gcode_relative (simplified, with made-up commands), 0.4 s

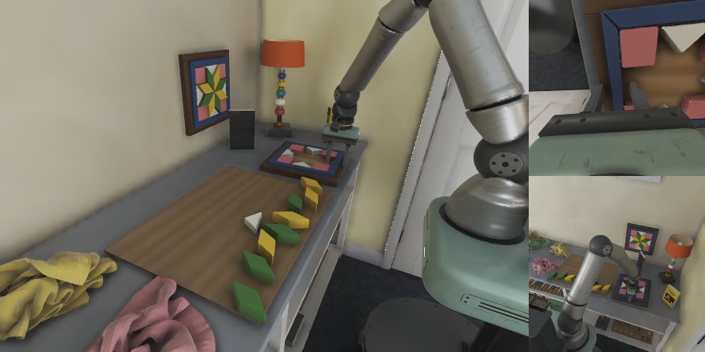R 423 -226 33, 0 0 -100, 100 5 0, 46. Base. Camera 246 719 446, 38 -80 -46, -90 -44 3

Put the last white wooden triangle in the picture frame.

G91 G1 X2.8 Y13.5 Z20.3
